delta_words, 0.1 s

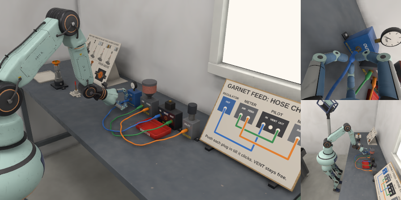R -135 648 1388, 66 53 54, 75 -43 -50, 19, tips 0 -16 133, 17 9 134, -14 8 133. Base. Camera 1533, 0 42 91, 100 0 0

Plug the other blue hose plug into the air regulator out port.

R down 1 tipaway 0 close 6t500504500i500500499m505497499
